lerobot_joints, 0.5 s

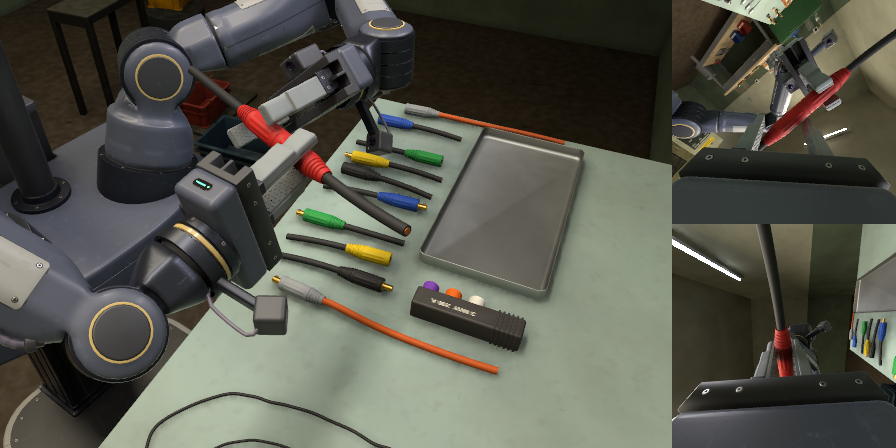R joints 5 34 11 97 83 75 -44, 499 11 327, 6 98 19, 6 19 -98, 21. L joints 53 59 87 104 15 46 51, 430 26 329, -6 -100 5, 73 -1 68, 54. Torso joints 477. Camera 776 -342 640, -42 62 -66, 82 57 1
{"right_j1.pos": 5.0, "right_j2.pos": 34.5, "right_j3.pos": 10.7, "right_j4.pos": 97.0, "right_j5.pos": 83.1, "right_j6.pos": 74.8, "right_j7.pos": -43.7, "right_grip.pos": 19, "left_j1.pos": 53.1, "left_j2.pos": 59.2, "left_j3.pos": 86.9, "left_j4.pos": 104.0, "left_j5.pos": 14.8, "left_j6.pos": 45.7, "left_j7.pos": 51.2, "left_grip.pos": 49, "t1.pos": 477.3}

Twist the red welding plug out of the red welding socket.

{"right_j1.pos": 5.0, "right_j2.pos": 34.5, "right_j3.pos": 10.7, "right_j4.pos": 97.0, "right_j5.pos": 83.2, "right_j6.pos": 74.9, "right_j7.pos": -43.7, "right_grip.pos": 0, "left_j1.pos": 53.0, "left_j2.pos": 59.5, "left_j3.pos": 86.7, "left_j4.pos": 104.4, "left_j5.pos": 15.1, "left_j6.pos": 44.7, "left_j7.pos": 51.0, "left_grip.pos": 46, "t1.pos": 477.4}
